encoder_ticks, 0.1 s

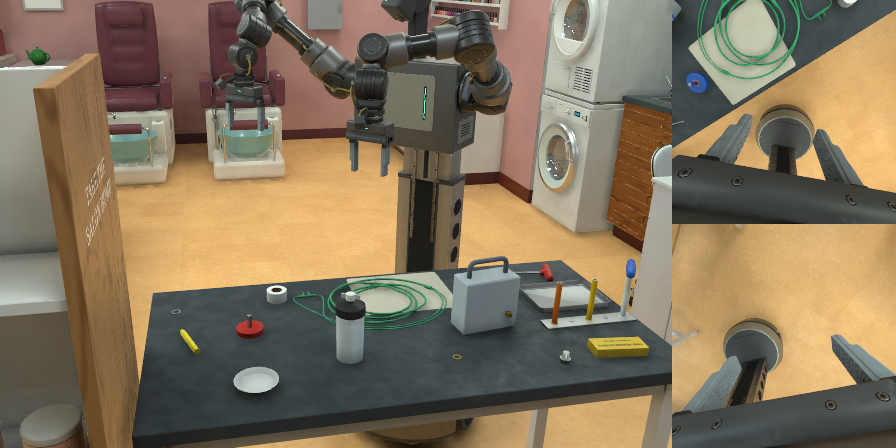R joints -24 136 27 122 -61 31 152, 418 -391 305, 0 0 -100, 0 -100 0, 110. L joints 121 12 -117 85 -74 32 160, 570 140 284, 0 0 -100, 0 -100 0, 75. Torso joints 749. Base. Camera 1925 925 723, -78 -51 -35, -55 84 0
1772,3599,2360,3441,1356,2402,3776,110,3428,2190,722,3019,1209,2410,3871,75,749,0,0,2048

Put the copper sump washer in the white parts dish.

1772,3599,2359,3441,1356,2402,3776,110,3419,2264,704,3092,1229,2367,3869,35,749,0,0,2048
